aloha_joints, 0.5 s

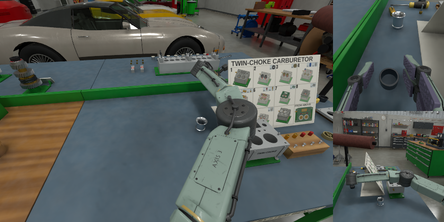R joints 54 101 -104 51 50 -81 -91, 830 -538 919, 5 -84 -54, -100 -6 0, 52. Torso joints 586. Base. Head -15 39. Camera 239 -22 1327, 75 -19 -63, -25 -97 0
[0.947, 1.762, -1.811, 0.895, 0.869, -1.414, -1.592, 0.44, 0.586, 0.000, 0.000, 0.000, -0.254, 0.684]

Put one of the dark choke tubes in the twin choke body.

[0.949, 1.737, -1.818, 0.903, 0.849, -1.405, -1.569, 0.44, 0.586, 0.000, 0.000, 0.000, -0.254, 0.684]
